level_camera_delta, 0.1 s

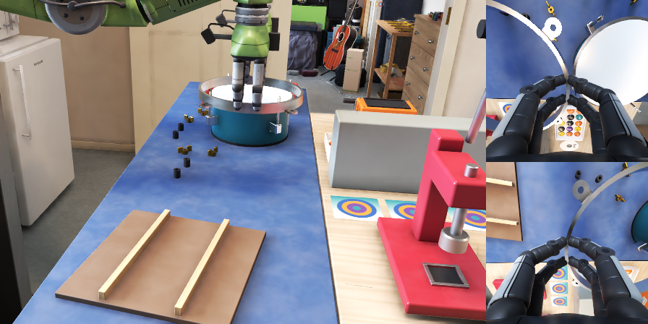R 21 274 914, 0 100 0, 7 0 100, 0, tips 18 -6 145, 18 7 146, -18 7 146, -18 -6 146. L 36 274 1127, 0 100 0, 8 0 100, 0, tips 18 6 145, 18 -7 146, -18 -7 146, -18 7 146. Base. Camera 459, 2 40 92, 100 -4 0

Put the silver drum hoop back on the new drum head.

R500499500500500500500t500529479i500456464m500456464r500543465 L500499500500500500500t500470479i500545463m500545463r500457465 B502550500
